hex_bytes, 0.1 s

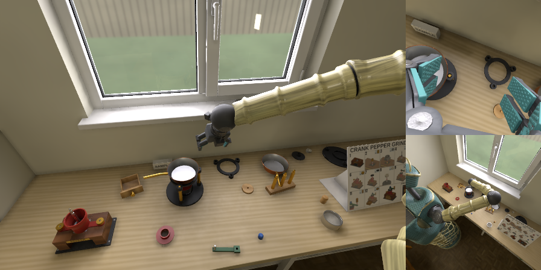R 38 493 616, -13 85 51, 97 1 23, 100. Base. Camera 781, 0 59 81, 100 0 0

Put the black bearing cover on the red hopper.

8017FF7FA8008008001C484D7FF7B2
